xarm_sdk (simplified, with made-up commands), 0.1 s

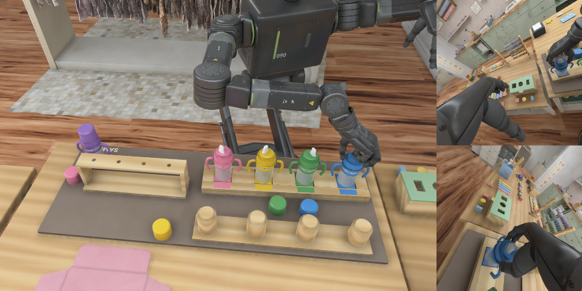R 520 4 141, 0 0 -100, 61 80 0, 46, tips 15 17 124, 24 77 125, 6 78 125, -10 41 57, -22 41 52. L 374 245 351, 0 0 -100, -100 0 0, 96, tips 15 12 123, 21 -106 124, 4 -106 125, -13 -107 122, -28 -104 102. Base. Camera 1028 -556 855, -67 20 -71, 30 95 -1
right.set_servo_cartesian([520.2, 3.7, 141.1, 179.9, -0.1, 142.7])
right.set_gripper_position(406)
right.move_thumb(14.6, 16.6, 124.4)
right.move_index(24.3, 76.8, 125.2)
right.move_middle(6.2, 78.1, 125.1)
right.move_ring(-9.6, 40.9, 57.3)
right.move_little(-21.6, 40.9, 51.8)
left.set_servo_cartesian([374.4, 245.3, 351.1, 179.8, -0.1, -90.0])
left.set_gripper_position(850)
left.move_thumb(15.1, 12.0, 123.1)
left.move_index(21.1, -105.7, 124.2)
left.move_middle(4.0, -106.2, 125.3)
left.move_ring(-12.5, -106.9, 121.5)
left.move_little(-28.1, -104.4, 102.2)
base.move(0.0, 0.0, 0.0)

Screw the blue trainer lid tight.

right.set_servo_cartesian([520.4, 4.0, 141.0, 180.1, -0.1, 120.1])
right.set_gripper_position(274)
right.move_thumb(17.0, 43.4, 118.0)
right.move_index(22.3, 64.0, 123.4)
right.move_middle(5.8, 63.7, 121.6)
right.move_ring(-10.1, 41.8, 56.3)
right.move_little(-21.4, 41.3, 51.4)
left.set_servo_cartesian([374.5, 245.2, 351.2, 179.8, 0.0, -90.0])
